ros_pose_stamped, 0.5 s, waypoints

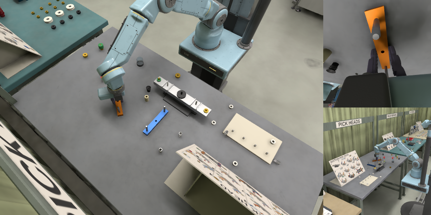R 690 -62 18, 0 0 -100, 81 -59 0, 24. Base. Camera 950 380 775, -40 -31 -86, -63 77 1
pose: {position: {x: 0.6901, y: -0.0615, z: 0.0184}, orientation: {x: -0.892, y: -0.451, z: 0.002, w: 0.001}}
gripper: {position: 0.0238}
base: {forward: 0.0000, left: 0.0000, turn_left: 0.000}

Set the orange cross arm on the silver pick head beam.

pose: {position: {x: 0.5837, y: 0.0306, z: 0.1096}, orientation: {x: -0.985, y: -0.173, z: 0.002, w: -0.001}}
gripper: {position: 0.0000}
base: {forward: 0.0000, left: 0.0002, turn_left: 0.000}
